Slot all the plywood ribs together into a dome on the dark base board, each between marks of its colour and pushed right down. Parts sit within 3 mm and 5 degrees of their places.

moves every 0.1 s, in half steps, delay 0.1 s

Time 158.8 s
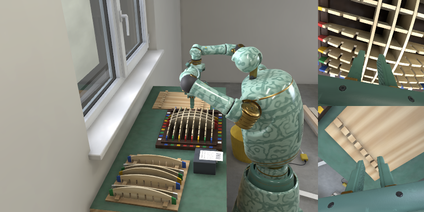C527 R550707754501600499420501561025e622655750 L534712671501600501481501402025e523646601

L454472409
L452490403
L453500400497502500500
L453504400
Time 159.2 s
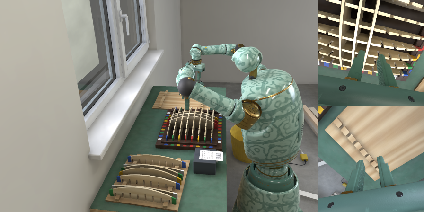C527 R550707753501600499420501561025e622655750 L526706655501600501481501402025e519642582

L450506400
L450508400
L450508400497502500500
L453508400
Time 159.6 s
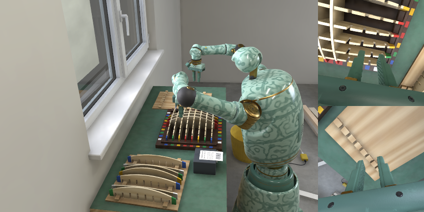C527 R550707753501600499420501561025e622655750 L515707634501600501480501402025e517645561

L453508400
L451508401
L451506401
L450506400498502501500
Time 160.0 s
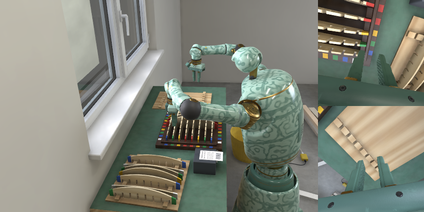C527 R550707753501600499420501561025e622655750 L503709611501600500479501402025e519651542

L450508400
L450508400
L450508400497500500500
L451506401497502500500
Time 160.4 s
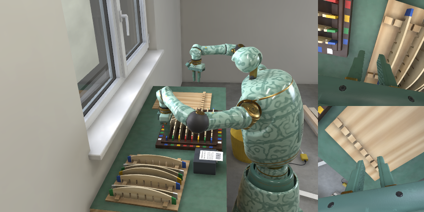C527 R550707753501600499420501561025e622655750 L493710593500600501478501403025e525658527

L451508401
L450508400
L450506400
L451506401498502501500
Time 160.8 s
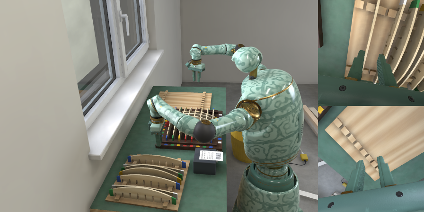C527 R550707753501600499420501561025e622655750 L481711569500600500477501403025e530664518

L457506409
L463506420
L471504439
L481504459
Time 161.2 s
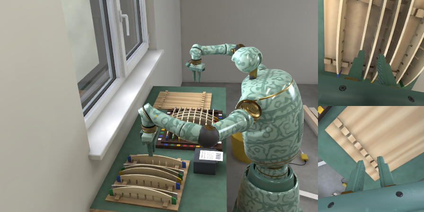C527 R550707753501600499420501561025e622655750 L472712552500600501476501403025e533668514

L490502477497502500500
hold
hold
hold
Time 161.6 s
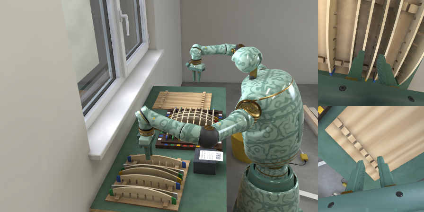C527 R550707753501600499420501561025e622655750 L470713548500600500475500403025e533668514

L498514494
L496532488
L495550484
L494560482
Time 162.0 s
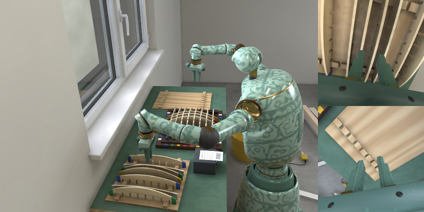C527 R550707753501600499420501561025e622655750 L469717546500600500475500403025e533670514

L497558487
L499550493
L502538499
L500526500
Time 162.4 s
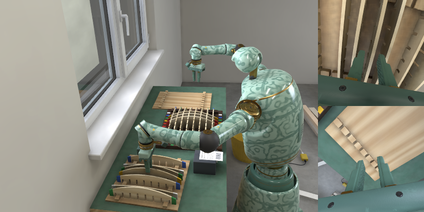C527 R550707753501600499420501561025e622655750 L468729544501600499475500403025e534673513

L500512500
hold
hold
L503498500501500502475
hold
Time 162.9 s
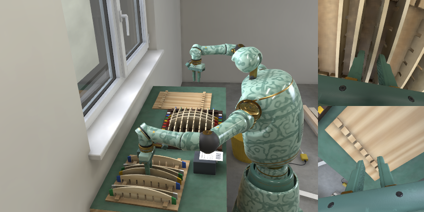C527 R550707753501600499420501561025e622655750 L468732544500600500475500403025e533674513

hold
hold
hold
hold
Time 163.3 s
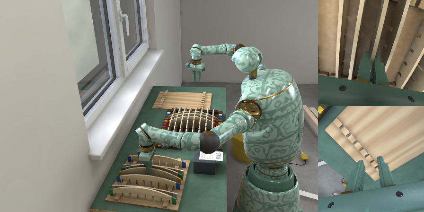C527 R550707753501600499420501561025e622655750 L468732544500600500475500403005e534674513

L500476500
L500450500e500482500
L501420502e497472502
L506402508
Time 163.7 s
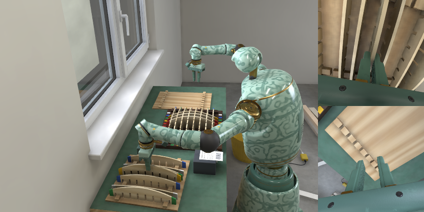C527 R550707753501600499420501561025e622655750 L468725544499600500475500403005e534673513

L519406531
L533420558
L547446580499498498500
L554468592
